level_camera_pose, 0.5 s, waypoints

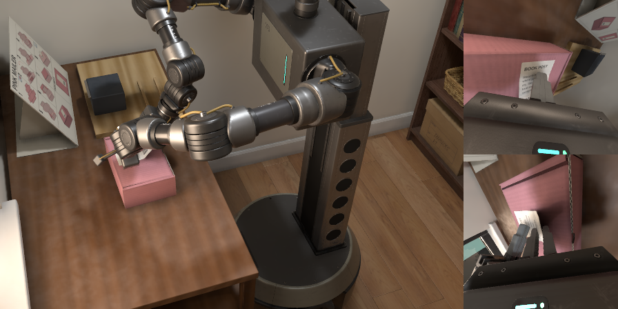R -241 1210 1326, -53 82 -20, 76 57 30, 10. L -296 1221 1301, -18 76 62, -28 -65 71, 0. Base. Camera 2096, 1 69 73, 100 -2 0
R440802581447582480576557530010 L426805575482576562472435571000 B500500500

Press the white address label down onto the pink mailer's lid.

R446798585447582479576557530023 L426806575483576562472436571000
